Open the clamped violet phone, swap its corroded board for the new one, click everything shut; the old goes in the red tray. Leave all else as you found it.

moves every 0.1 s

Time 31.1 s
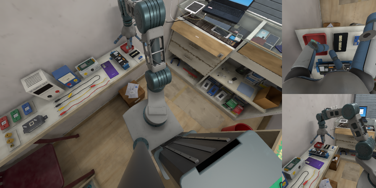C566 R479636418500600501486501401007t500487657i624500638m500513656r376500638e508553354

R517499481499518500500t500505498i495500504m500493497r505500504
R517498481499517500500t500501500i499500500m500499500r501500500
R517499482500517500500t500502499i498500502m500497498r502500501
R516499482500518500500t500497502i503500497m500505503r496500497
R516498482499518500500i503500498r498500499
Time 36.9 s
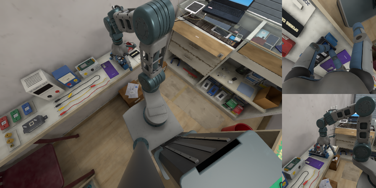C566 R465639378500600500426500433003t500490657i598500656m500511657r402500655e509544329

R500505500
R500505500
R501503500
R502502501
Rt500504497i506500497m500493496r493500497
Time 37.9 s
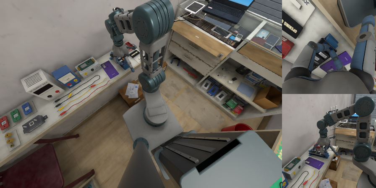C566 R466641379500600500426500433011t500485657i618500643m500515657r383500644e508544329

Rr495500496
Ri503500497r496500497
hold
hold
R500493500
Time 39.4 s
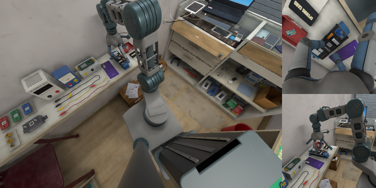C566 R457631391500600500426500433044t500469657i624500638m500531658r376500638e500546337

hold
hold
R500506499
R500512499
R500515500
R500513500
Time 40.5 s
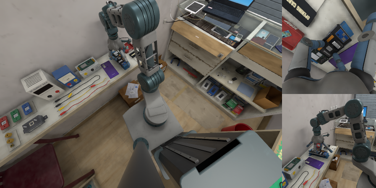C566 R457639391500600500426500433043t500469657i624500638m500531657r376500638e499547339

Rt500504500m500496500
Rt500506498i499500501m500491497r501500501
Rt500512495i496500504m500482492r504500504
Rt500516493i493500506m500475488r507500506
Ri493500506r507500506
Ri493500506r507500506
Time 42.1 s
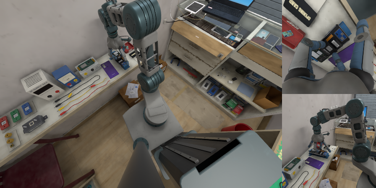C566 R458635390500600500426500433038t500472657i607500651m500528657r392500651e501546337

R517486481
R522493476i495500503
R518501481
R511505488
R504505495
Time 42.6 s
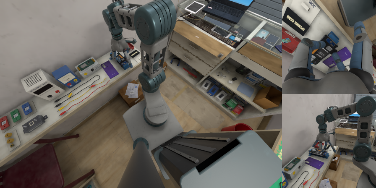C566 R466632380500600500426500433038t500472657i601500655m500528657r391500651e510544328

hold
R500500500
R500500500
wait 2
R500507500
R500513500
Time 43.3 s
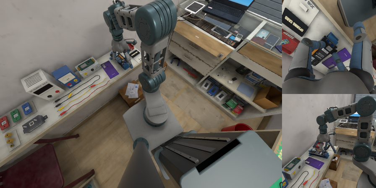C566 R466634380500600500426500433038t500472657i600500655m500528657r391500651e510544328

R500514500
R500512500
R500509500
R501507500
R501507500
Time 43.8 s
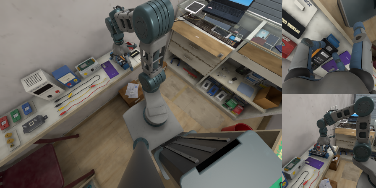C566 R466639380500600500425500433038t500472657i600500655m500528657r391500651e508544330

R500508500
R500510500
R500513500
R500515500
R500518500
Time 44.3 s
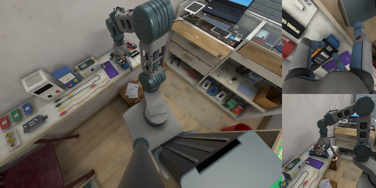C566 R466640381499600501426500433038t500472656i600500655m500528656r391500651e508544331

hold
R500517500
R500512500
R500507500
R500503500
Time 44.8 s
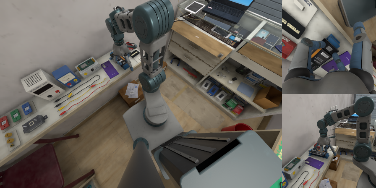C566 R466640380500600501426500433038t500472656i600500655m500529656r391500651e508544330

R500500500
R500498500
R500498500
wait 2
Rt500513494i503500498m500478490r498500498
R500499500t500506497i511500493m500488495r494500496
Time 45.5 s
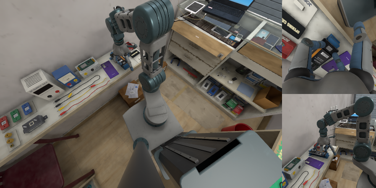C566 R466640380500600500426500433038t500472657i601500655m500528657r391500650e508544330

Rt500498500i518500488m500500499r491500493
Rt500496501i514500490m500504501
Rt500495501i514500490m500505501r494500495
Ri510500492r494500495
R500499500t500499500r495500495
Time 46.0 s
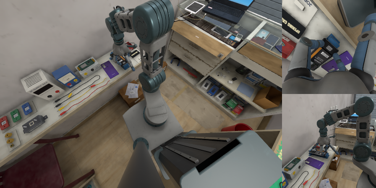C566 R466640380500600500426500433047t500467657i622500640m500532658r380500642e508544330

R498493499m500501500r495500495
R494487498
R481489493500502500500
R467494490500504500500t500494500m500506500
R457499487500505500500t500491500m500508500
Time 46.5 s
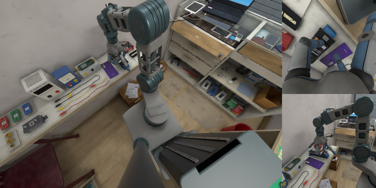C566 R458635378500600500424500435049t500466657i624500638m500534658r377500638e505544329

R454500486500505500500
R457501487500505500500t500496500
R462503488500504500500m500502500
R475508492
R487513496
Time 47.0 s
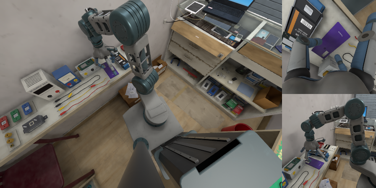C566 R438638371501600500419501442063t500459657i624500638m500541658r376500638e491546330

R496510499500500501500
hold
hold
hold
hold
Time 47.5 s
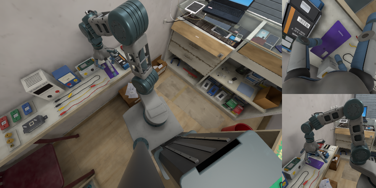C566 R437639371500600500419500442063t500459657i624500638m500541658r376500638e490546331

R500507500
R500514500
R500517500
R500516500500499500500
R500512500
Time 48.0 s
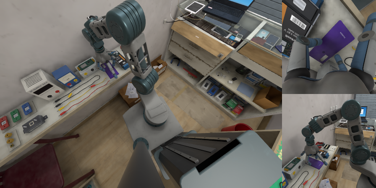C566 R437646371500600500419500441063t500459657i624500638m500541658r376500638e488547333

R501509500
R501505500
hold
R500501500
Rt500504500m500496500
Rt500503499i499500501m500494498r501500501
Rt500507498i496500503m500488497r503500503
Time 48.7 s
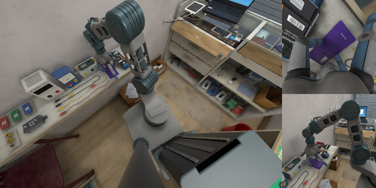C566 R437648371500600500419500441060t500461657i624500638m500539657r377500638e487547333

Rt500510497i493500506m500483495r506500505
Rr507500505
Ri493500505r507500505
Ri493500505r507500505
Ri493500505r506500505
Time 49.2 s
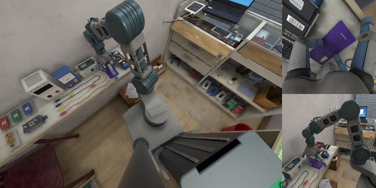C566 R437648371500600500419500441056t500462656i614500646m500537656r386500646e487547333

Ri493500505r506500504
Ri493500505r507500504
Ri493500504r507500504
R500499500i493500504r506500504
R500494500i494500503
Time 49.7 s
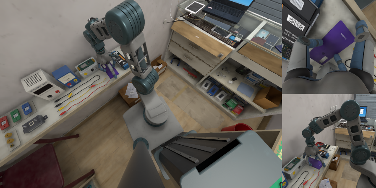C566 R437648371500600500419500441056t500462656i604500653m500537657r395500652e487547333

R500487500i494500503r505500503
R500478500i494500503r506500503
R501472502r506500503
R506472508500498500500
R513476516500497500500
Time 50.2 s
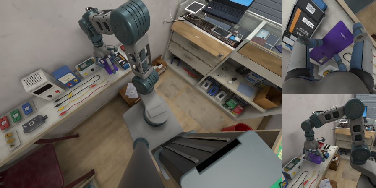C566 R439635373500600500421500439056t500462656i598500656m500537657r402500655e491546331

R518484523500495500500
R519492526499494500500
R515501520499496499500
R510507513500498500500
R504505506501499500500
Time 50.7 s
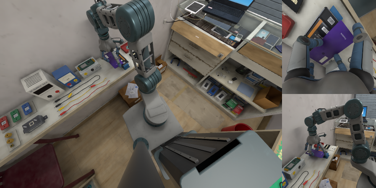C566 R446634383500600500425500434056t500462656i597500656m500537657r402500656e495546335

hold
R500500500
hold
hold
hold
R506501505
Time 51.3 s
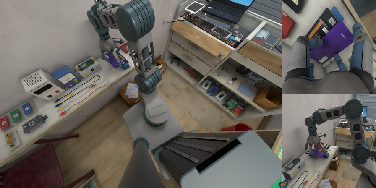C566 R447634384500600500425500434056t500462656i597500656m500537657r402500656e495546335

R513502511
R519503517
R521504518
R515507513501499500500
R508509507
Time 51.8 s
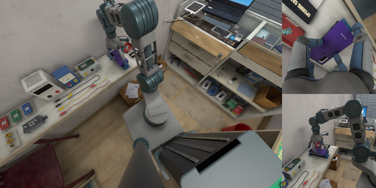C566 R455636391500600500425500433056t500462656i597500656m500537657r402500656e498547338

R503509503
R501509501
R500508500
R500507499
R500510499
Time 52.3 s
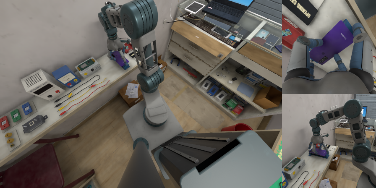C566 R455640392500600501426501433056t500462656i597500656m500536656r402500656e498547340

R500513499t500507498m500489497
R500515499t500506499i502500499m500491498r498500499
R500518500t500507499i503500498m500490498r497500499
Rt500508498m500488497r498500499
R500517500t500509498i501500500m500487497
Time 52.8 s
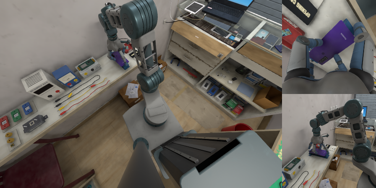C566 R455640393499600502426501433056t500461656i600500654m500536655r400500655e497547341

R500512500i499500501r502500501
R500507500
R500503500
R500500499
R500499499
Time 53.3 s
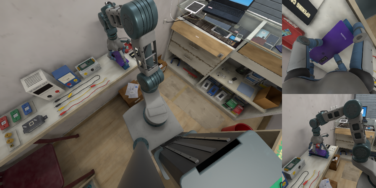C566 R455640392500600501426501433056t500462656i599500655m500536656r402500656e498547339

R500498499i498500500r501500500
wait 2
Ri501500500
R501498500t500505499i507500497m500493498r493500497
R501490499t500490501i519500489m500510501r485500492
R503480498t500470501i519500488m500532501r480500488
R508472492t500457501i518500487m500546501r482500488
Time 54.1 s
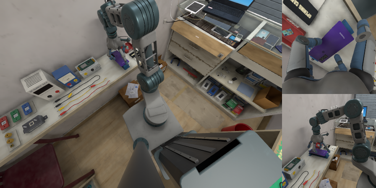C566 R456635391500600501426501433074t500452658i611500648m500544657r391500649e499547338

R513470486t500455500i513500490m500549500r486500490
R518470480t500472499i507500494r491500492
R521473476t500486499i504500496
R522475476
R521477477
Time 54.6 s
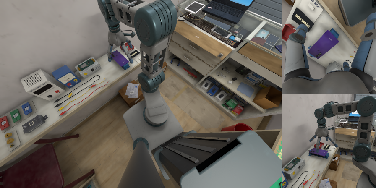C566 R464622382500600502426501433161t500407658i623500639m500593657r377500639e511543325

R517481482i500500501
R512487487i501500500
R506493494
R502498498
hold
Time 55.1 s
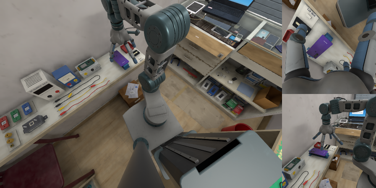C566 R471614375500600501426501433161t500407658i624500638m500593657r376500638e517544319

hold
hold
hold
hold
hold
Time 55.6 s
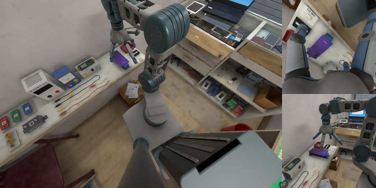C566 R471614375500600501426501433161t500407658i624500638m500593657r376500638e517543319

hold
hold
hold
hold
hold
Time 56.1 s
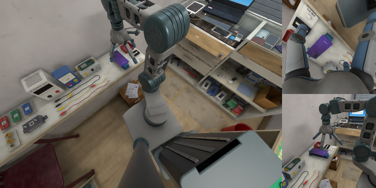C566 R471614375500600501426501433161t500407658i624500638m500593657r376500638e517543319

done
